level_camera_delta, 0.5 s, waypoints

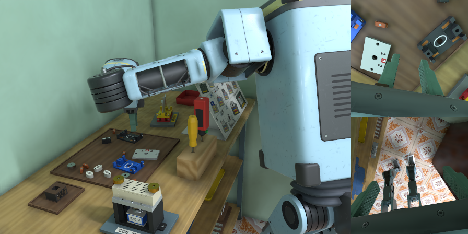R 496 271 1164, 0 100 0, 98 0 18, 110. L -176 480 1050, 0 100 0, -2 0 100, 35. Base. Camera 572, -2 39 92, 100 4 0

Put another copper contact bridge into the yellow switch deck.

R500500500 L470541429499494501493 B500500500
